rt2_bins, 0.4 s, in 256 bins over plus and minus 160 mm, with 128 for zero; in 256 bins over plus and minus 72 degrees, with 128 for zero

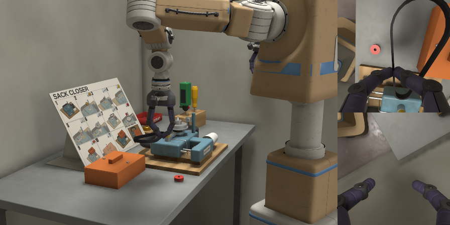R 483 -395 251, 5 -2 -100, 99 -14 5, 58, tips 0 -38 146, 0 37 147. L 301 370 138, 0 -1 -100, 82 58 0, 0, tips 0 6 145, 0 -6 146. Base. Camera -679 1217 512, 72 -65 -23, -67 -74 0

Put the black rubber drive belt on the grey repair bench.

0 128 128 128 128 128 128 137 128 128 128 128 128 128 126 131 61 128 128 128 255 128 128 128 128 128 128 128 128 128
